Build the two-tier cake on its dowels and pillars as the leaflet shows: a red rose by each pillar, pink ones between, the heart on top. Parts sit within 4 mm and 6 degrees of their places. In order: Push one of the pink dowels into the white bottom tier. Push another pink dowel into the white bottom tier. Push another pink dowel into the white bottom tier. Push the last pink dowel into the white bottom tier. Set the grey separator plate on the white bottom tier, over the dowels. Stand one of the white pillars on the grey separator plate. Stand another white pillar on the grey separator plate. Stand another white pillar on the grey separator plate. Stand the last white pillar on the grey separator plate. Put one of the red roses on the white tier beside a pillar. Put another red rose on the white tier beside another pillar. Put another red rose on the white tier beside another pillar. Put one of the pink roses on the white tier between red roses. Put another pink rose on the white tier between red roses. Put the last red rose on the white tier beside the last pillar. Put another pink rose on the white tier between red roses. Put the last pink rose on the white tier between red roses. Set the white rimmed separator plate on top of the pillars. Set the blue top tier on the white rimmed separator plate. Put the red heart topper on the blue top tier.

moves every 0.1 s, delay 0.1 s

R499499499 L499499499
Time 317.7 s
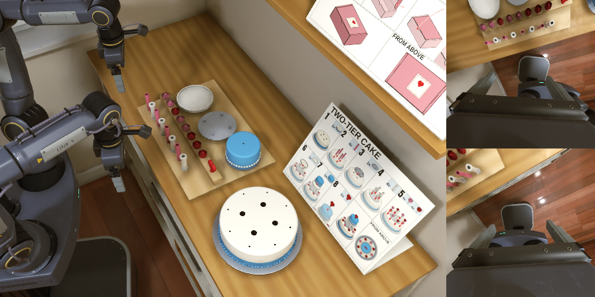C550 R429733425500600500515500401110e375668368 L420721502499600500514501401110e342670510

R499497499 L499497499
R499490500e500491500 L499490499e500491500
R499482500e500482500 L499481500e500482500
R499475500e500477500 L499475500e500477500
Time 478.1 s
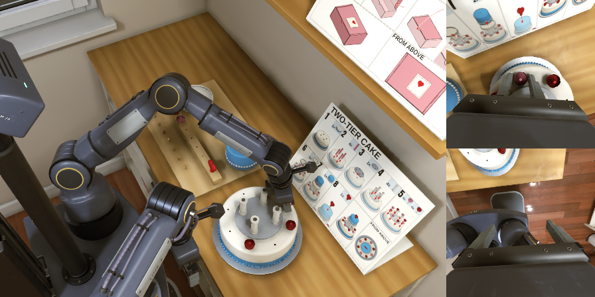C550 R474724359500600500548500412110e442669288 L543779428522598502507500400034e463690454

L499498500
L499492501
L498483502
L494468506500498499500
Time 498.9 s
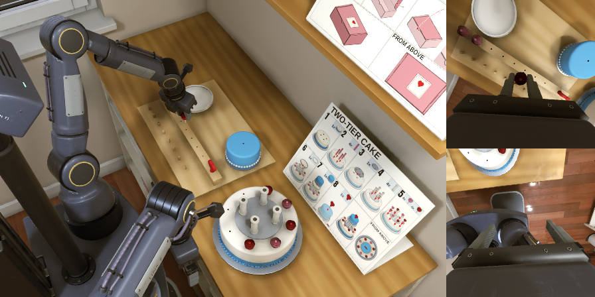C550 R474724359500600500548500412110e442669288 L465768502513597518579500439026e401660471

L522497447499516500500
L522496448500516499500
L521496449500516499500
L520496449499516500500
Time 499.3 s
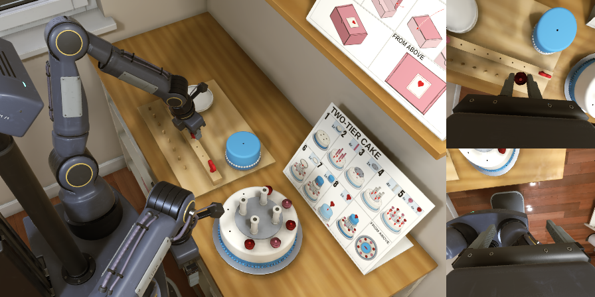C550 R474724359500600500548500412110e442669288 L474767483517597515566500424026e404659469

L521496447499517500500
L521496449500516500500
L521496449500516500500
L521496449499516500500
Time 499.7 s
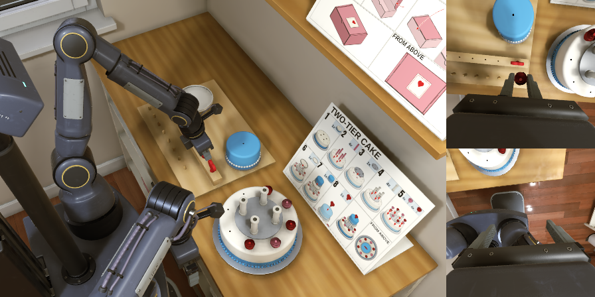C550 R474724359500600500548500412110e442669288 L484765459520597510543500410026e413659466

L521496448499516500500
L521498449500516500500
L520501450500516500500e530508492
L518506454500514499500e530510492
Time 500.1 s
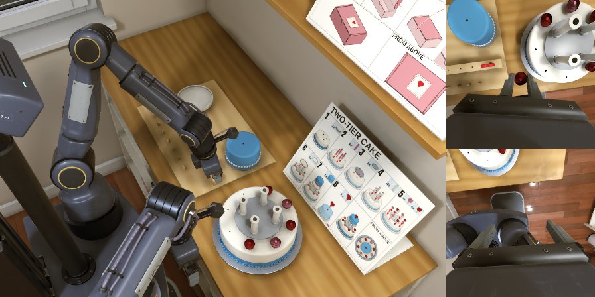C550 R474724359500600500548500412110e442669288 L492764441521598506524500403026e422661463

L514511463499511499500
L508513477499507500500
L503512489500504500500
L500507497
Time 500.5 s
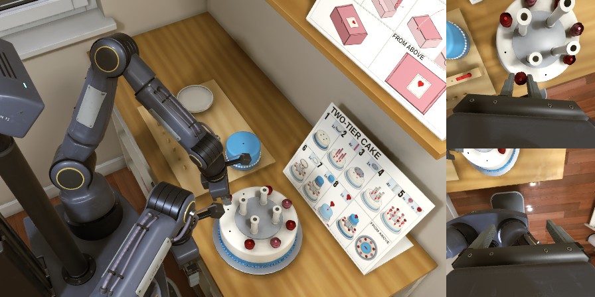C550 R474724359500600500548500412110e442669288 L499768425522598502508500400026e433665460

L499502500
hold
hold
hold
hold
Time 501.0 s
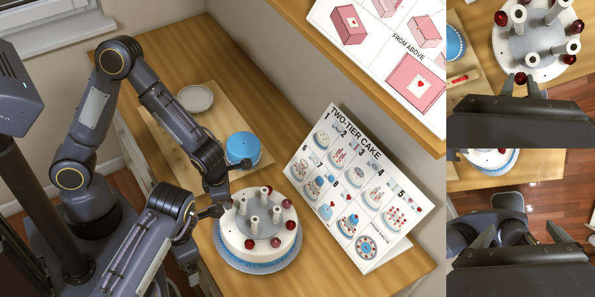C550 R474724359500600500548500412110e442669288 L499770425522597502507500400026e435666460

hold
L498500501
hold
L499499501
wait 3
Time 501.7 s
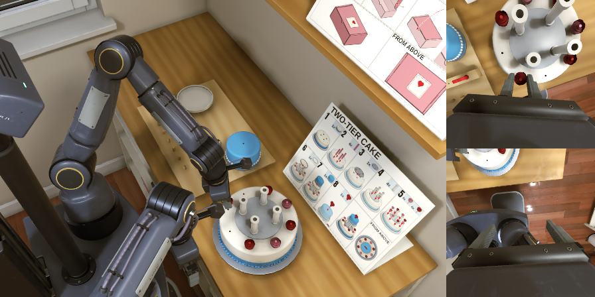C550 R474724359500600500548500412110e442669288 L499770425522597502507500400026e435665460

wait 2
L499503500
L500506500
L500508500
L500507500
L499509500
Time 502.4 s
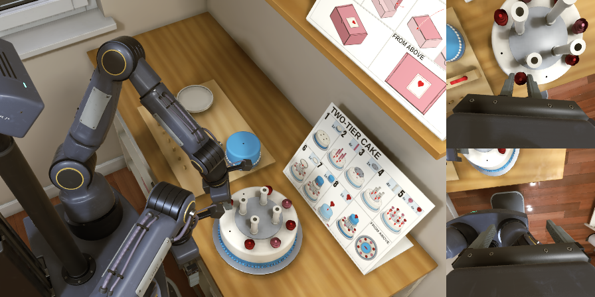C550 R474724359500600500548500412110e442669288 L500772425522597502507500400026e436666459

L498512500
L499513500
L499511501
L499506500
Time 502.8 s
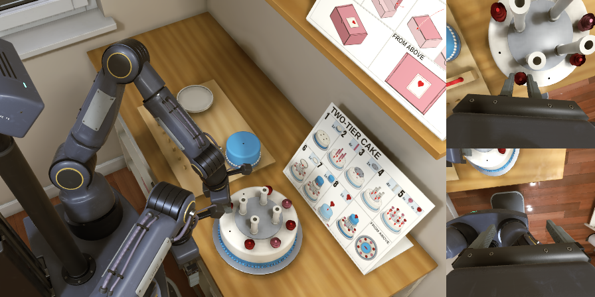C550 R474724359500600500548500412110e442669288 L500778425522597502507500400026e440668458

hold
hold
hold
L499500501500500499508
hold
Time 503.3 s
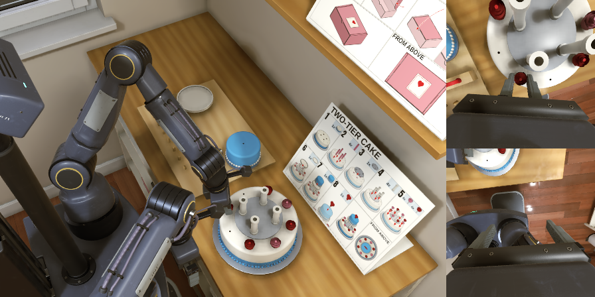C550 R474724359500600500548500412110e442669288 L500779425523597502507500400026e440668458

hold
hold
L499497500
L499490500
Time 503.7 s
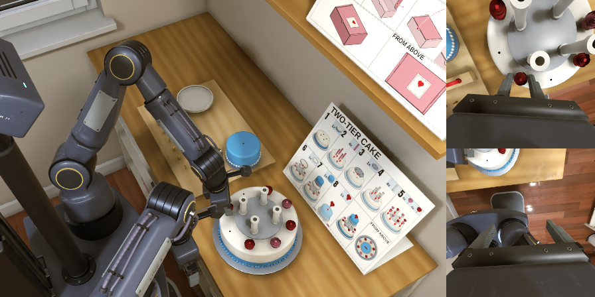C550 R474724359500600500548500412110e442669288 L499779425523597502507500400034e440668458

L498480502500499500500
L495466508500498500500
L492458517499495500500
L486463531499491500500
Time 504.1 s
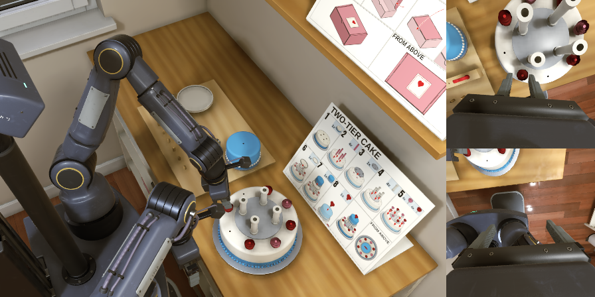C550 R474724359500600500548500412110e442669288 L498767428523597502510500401034e430664461

L480474543500488500500
L477490549500486501500
L476500553500485501500
L476506553500485500500
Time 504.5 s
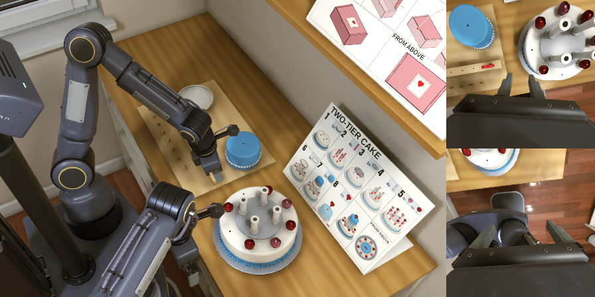C550 R474724359500600500548500412110e442669288 L489760448522597506529499404034e415660465

L476508553501485500500
L475509553501484500500
L476508553500484500500
L476508554500485500500
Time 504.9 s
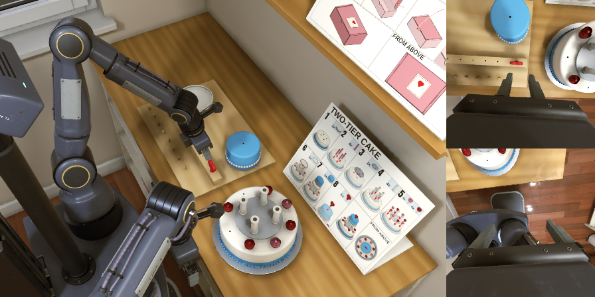C550 R474724359500600500548500412110e442669288 L479764469520597511550499413034e406659467

L476508553500485500500
L476508552500485500500
L476508552501485500500
L476508552501485501500e494505510
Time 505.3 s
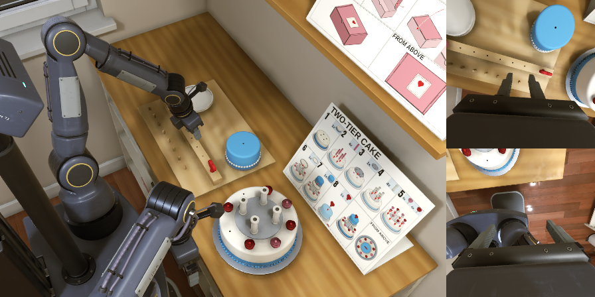C550 R474724359500600500548500412110e442669288 L469768492517597515567499426034e401659469

L476508552500485501500e496506512
L476508551500485500500e498506512
L476508551501485500500
L476508552501484500500
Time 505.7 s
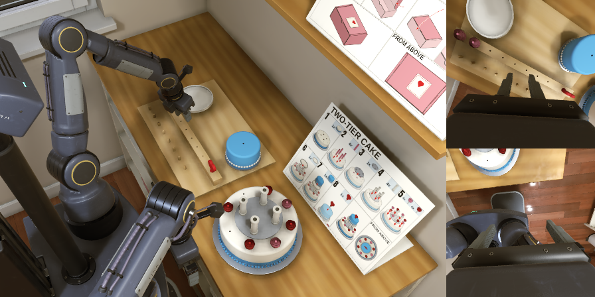C550 R474724359500600500548500412110e442669288 L459772514513598518582500443034e400662474

L477509551500485500500
L476511552500485500500
L477513549501486500500
L479517543501487500500
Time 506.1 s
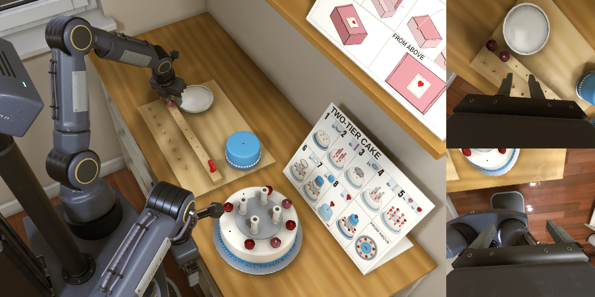C550 R474724359500600500548500412110e442669288 L449776535509598520592500462034e402667482

L484519533501490500500
L491517518501494500500
L496513507
L499506501
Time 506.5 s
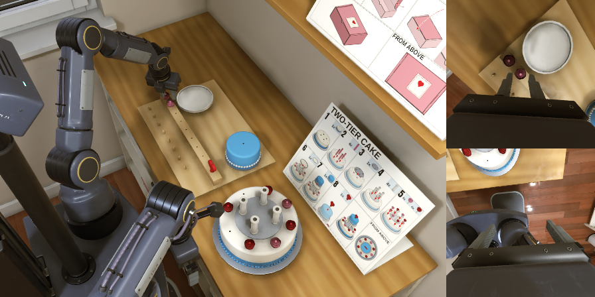C550 R474724360500600500548500412110e442669288 L445784544507597521596500471034e404673488

hold
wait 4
L500499498
hold
hold
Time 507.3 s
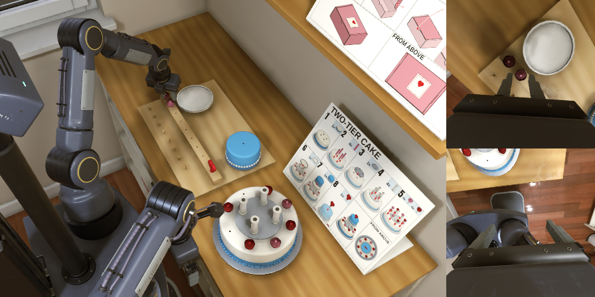C550 R474724359500600500548500412110e442669288 L445784544507597522596500471034e405673488

hold
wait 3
L500504499
L500510499
L500514500
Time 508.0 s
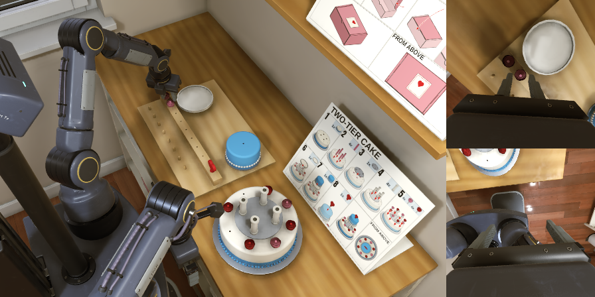C550 R474724359500600500548500412110e442669288 L445786544507597521596500471034e405674489

L500514500500500500500
L500512500
L500510499
L499505499
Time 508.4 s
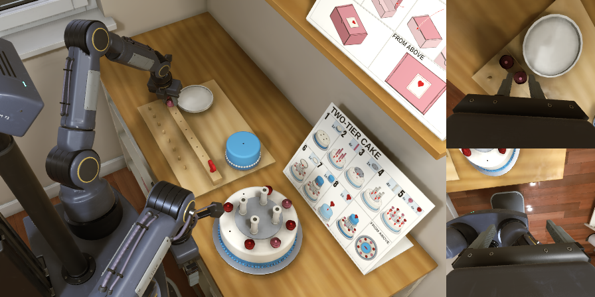C550 R474724359500600500548500412110e442669288 L445792544507597521596500471034e408677491

hold
hold
L500499499500500500497
hold
hold
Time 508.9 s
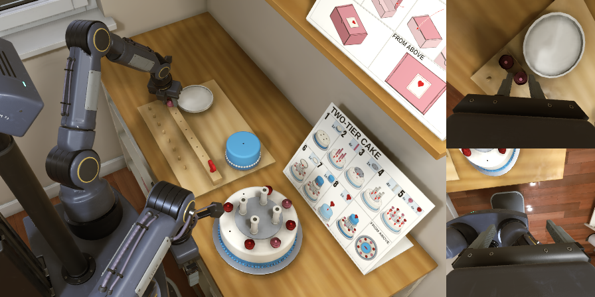C550 R474724359500600500548500412110e442669288 L445792544507597521596500471034e408677491

L499499499500500500497
hold
L499499500500500500497
hold
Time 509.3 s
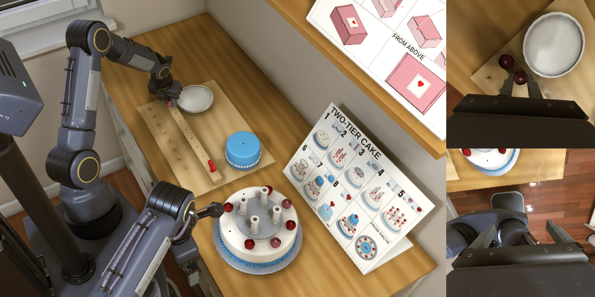C550 R474724359500600500548500412110e442669288 L445792544506598521596500471028e408677491

hold
L499498499
L499492499
L500484499
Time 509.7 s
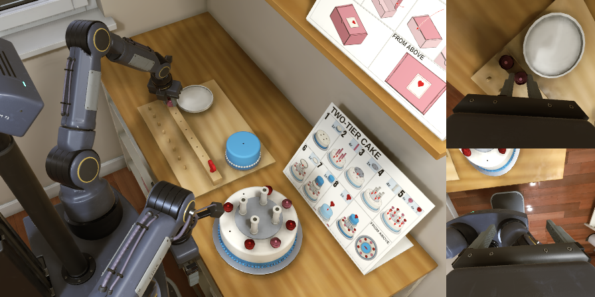C550 R474724360500600500548500412110e442669288 L445791544506598521596500471026e407676491

L500475498
L502468496500501500497
L507463486500504500496
L515461475500507500508
